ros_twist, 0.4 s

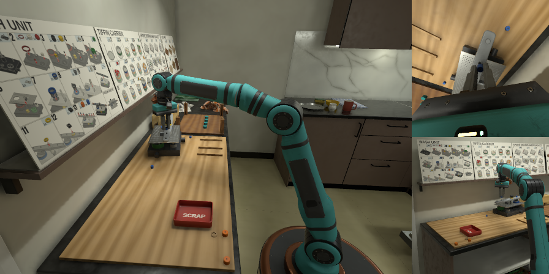R 786 -326 185, 1 0 -100, 78 62 0, 14. Camera 574 646 579, 1 -91 -42, -100 -2 2

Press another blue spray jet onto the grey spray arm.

twist: {linear: {x: -0.002, y: -0.003, z: -0.046}, angular: {x: 0.00, y: 0.00, z: 0.00}}
gripper: {position: 0.007}
